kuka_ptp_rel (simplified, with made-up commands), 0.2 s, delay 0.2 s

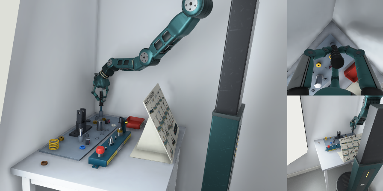R joints 15 37 44 23 -44 124, 640 -143 123, 11 -22 -97, -91 -42 -1, 20, tips 0 -19 152, 16 9 152, -15 9 152. Torso joints 839. Base. Camera -220 1159 563, 39 -88 -25, -90 -42 8

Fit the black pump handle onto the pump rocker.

PTP_REL {A1 0.04, A2 -0.81, A3 5.36, A4 -1.43, A5 -4.26, A6 2.14}
GRIP(5.1)
SET_middle({middle_x -0.4, middle_y -0.9, middle_z 0.3})
